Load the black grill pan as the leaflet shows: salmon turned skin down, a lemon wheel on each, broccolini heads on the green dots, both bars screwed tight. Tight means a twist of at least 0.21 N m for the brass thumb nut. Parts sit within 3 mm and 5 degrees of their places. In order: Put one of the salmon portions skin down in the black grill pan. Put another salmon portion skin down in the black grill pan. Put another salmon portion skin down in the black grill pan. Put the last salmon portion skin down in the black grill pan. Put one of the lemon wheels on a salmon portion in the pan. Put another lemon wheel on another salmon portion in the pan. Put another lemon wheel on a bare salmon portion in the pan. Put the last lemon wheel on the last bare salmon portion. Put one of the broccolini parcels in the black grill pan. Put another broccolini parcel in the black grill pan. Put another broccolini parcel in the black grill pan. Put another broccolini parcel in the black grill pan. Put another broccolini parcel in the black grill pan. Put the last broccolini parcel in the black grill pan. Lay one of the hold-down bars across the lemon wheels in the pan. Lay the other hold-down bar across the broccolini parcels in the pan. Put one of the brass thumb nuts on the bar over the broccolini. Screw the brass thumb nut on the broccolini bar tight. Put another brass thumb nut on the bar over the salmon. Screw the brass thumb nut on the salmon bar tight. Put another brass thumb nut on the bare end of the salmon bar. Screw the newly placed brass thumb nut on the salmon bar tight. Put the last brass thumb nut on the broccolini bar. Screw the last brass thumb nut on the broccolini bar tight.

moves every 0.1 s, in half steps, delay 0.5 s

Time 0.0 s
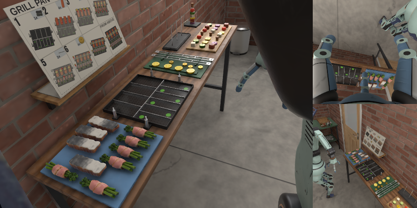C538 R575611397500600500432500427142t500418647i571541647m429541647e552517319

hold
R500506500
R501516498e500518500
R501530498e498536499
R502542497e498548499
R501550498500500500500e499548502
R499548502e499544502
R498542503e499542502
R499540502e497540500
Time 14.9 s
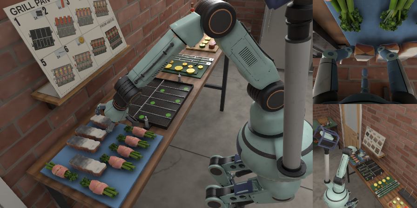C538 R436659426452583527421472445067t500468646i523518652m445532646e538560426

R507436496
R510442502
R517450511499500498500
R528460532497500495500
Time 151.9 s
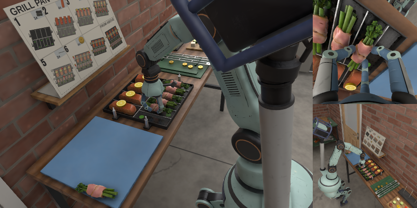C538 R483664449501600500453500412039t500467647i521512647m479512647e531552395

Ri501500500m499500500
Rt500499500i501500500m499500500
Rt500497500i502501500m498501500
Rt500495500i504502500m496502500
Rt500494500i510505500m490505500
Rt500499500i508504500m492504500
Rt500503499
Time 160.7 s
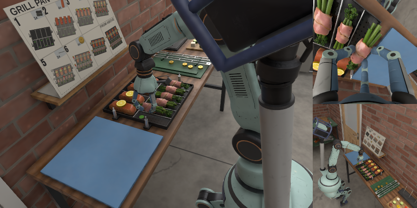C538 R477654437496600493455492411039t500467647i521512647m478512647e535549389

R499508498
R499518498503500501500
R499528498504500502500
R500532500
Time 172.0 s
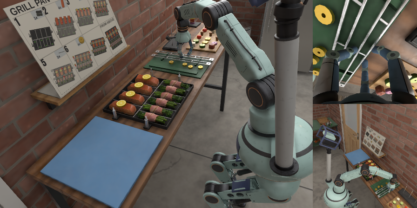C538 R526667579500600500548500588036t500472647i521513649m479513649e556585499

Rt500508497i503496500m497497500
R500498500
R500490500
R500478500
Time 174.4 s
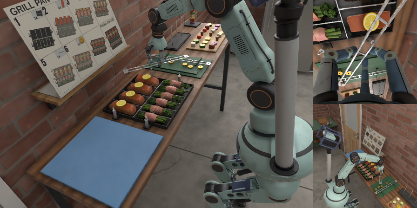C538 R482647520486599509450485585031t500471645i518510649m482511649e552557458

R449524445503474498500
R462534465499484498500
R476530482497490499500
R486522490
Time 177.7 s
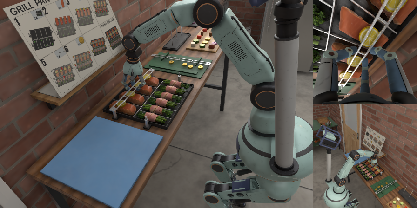C538 R455659489483598508414481547034t500469645i519511649m481511648e539563453

Ri499500499m502500500
hold
hold
R500488500t500503500i511506499m490506500
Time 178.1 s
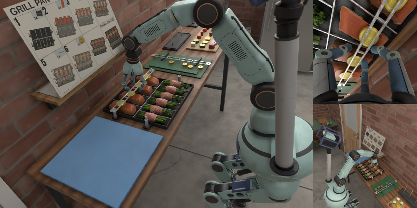C538 R455659489483598508414481547047t500458646i522513648m477513646e539563453

R504478502500502500500
R513470513500508500500t500502500
R525468529498516501500m497502500
R539476551494528502500i501501500
R554488570490538499500
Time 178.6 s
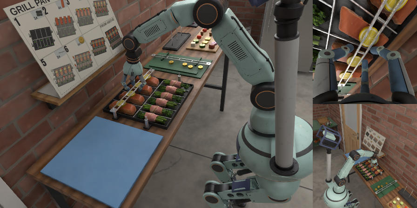C538 R455659489483598508414481547044t500461646i521513647m478513647e540563453

R566490584490546499500
R575490590490550499500
R579490592489552498500
R577492593491554497500
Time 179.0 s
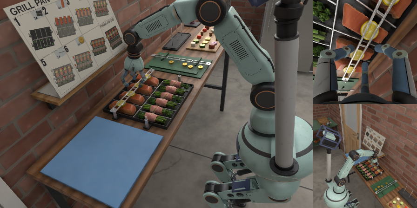C538 R458653492483598509417481552057t500464646i531518646m469518647e542561453

R574494592492552496500
R576496591492552496500
R577500593494552494500
R575504594494554494500
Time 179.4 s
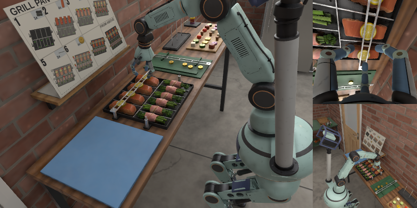C538 R474651512486599506442486581057t500464646i532518646m469518647e548559459

R573506591494552494500
R574508592496552493500
R573508591496552493500
R570510586496550493500
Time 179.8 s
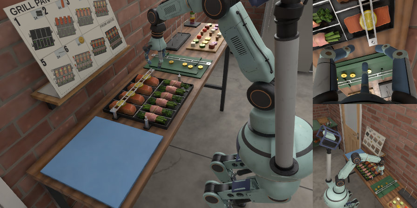C538 R491649532490599504478494597057t500464646i532518646m469518647e551561468

R560512571498542494500
R545514556498532494500
R529512536499520496500
R517512522501512497500
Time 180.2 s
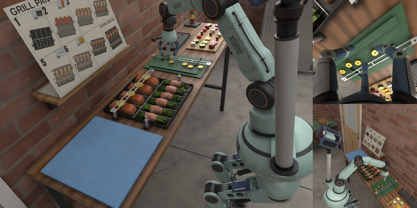C538 R505650549495600502513498599057t500464646i532518646m469518647e552565476

R508506509
hold
hold
hold
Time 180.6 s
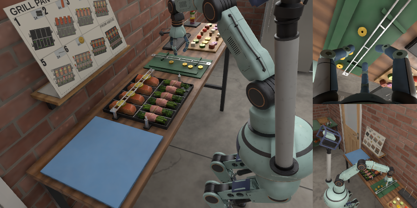C538 R518653565499600500543500590057t500464646i532518646m469518647e554573488

R500500500
R500502500
R500512500
R500526500
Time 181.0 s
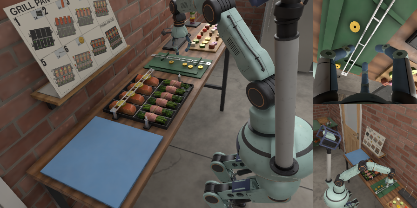C538 R520654568501600500548500588057t500464646i532518646m469518647e555575490

R500542500
R500552500
R498544501
R500530500
R500514500
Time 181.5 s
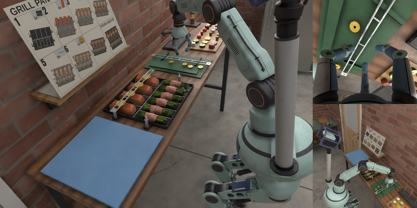C538 R520655568501600500548499588057t500464646i532518646m469518647e555575490

R500504500
hold
hold
Rt500508500i495497502m505497502
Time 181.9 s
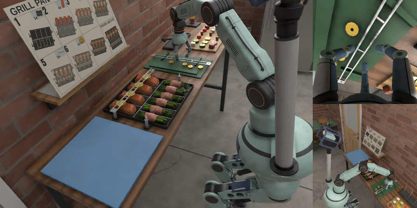C538 R520666568501600500548500588057t500464646i532518646m469518647e554577492

hold
Ri495497502m505497502
Rt500504500i494496501m507496501
Rt500504500i493496500m508495500
Rt500504500i492495499m509495499
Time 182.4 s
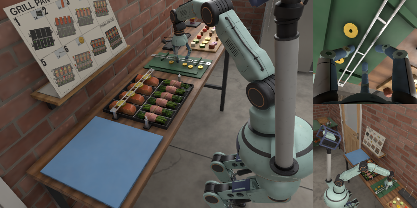C538 R520667568501600500548499588055t500465646i531518647m469518647e553578492

Ri492495499m509494498
Ri492494499m510493497
Ri493493499m509491496
Rt500503498i492492498m509489495
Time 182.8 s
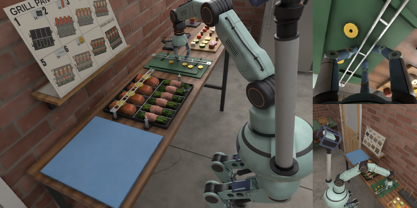C538 R520667568501600500548499588039t500472647i524514649m477514649e553578492

Rt500504497m508488495
Rt500507496m508487495
hold
R500488500
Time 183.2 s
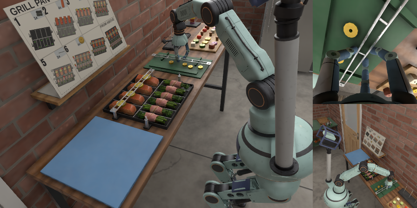C538 R520667568501600500548499588030t500471648i517511649m485511648e554578492

R499474498500498500500
R497456488501494502500
R493444471499486503500
R486448447499474503500
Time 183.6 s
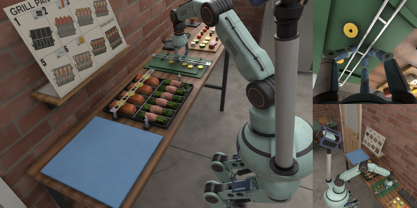C538 R520667568501600500548500588025t500468647i513508648m488507647e553578492

R478460428499464503500
R471466404502452503500
R466472385502444503500
R464476375502440503500
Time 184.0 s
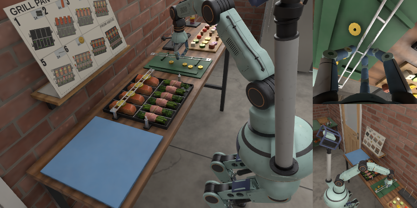C538 R520660566500600501545500589024t500467647i512507648m489506647e554575490

R464480375502440503500
R464482375503442501500
R462484376503440501500
R462486376504440499500
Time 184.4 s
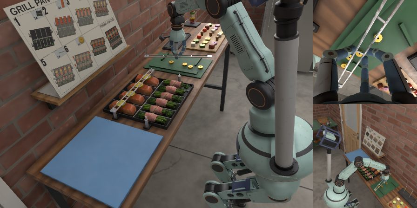C538 R513651545497600502510498599024t500467647i512507648m489506647e556561472

R464488375503442498500
R463490373503440498500t500506500m499501500
R463492378503442501500t500510500m498502500
R466498385503446501500t500513499
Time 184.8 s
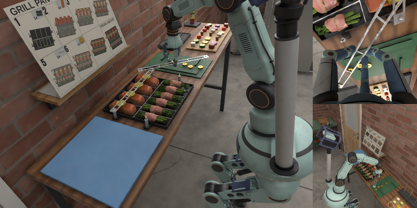C538 R507648521495600503472495596024t500467647i512507648m489506647e559553458

R470506395502452499500t500516497m498499499
R475520420500466500500t500517494m499495498
R481534443498478501500t500516493m500491497
R488534465498488501500
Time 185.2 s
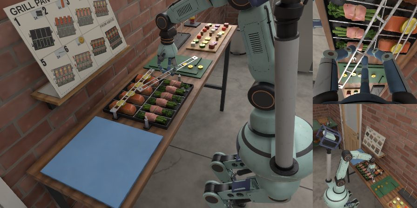C538 R498645491494600505429492570025t500468648i512507648m488508647e567547443

R494526480498494501500
R497514492t500499499m502494500
Rt500498498m503491500
Rt500499498m502489500
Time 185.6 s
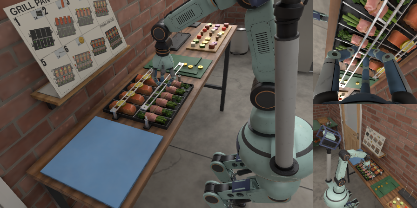C538 R492650473492600505413491548025t500473648i511512648m487511647e568547440

Rt500504497m503489499
Rt500510497i497496498m504491497
R499502503t500516497i496495499m505493496
R498506504498500501500
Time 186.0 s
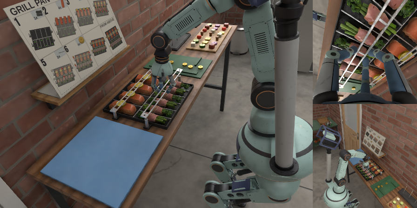C538 R492653470492600504411491545025t500468647i511509648m487508647e567547441

R497510502
R498510501i497494498m500503498
R499510498i497493498m499504499
R500512500m498504499
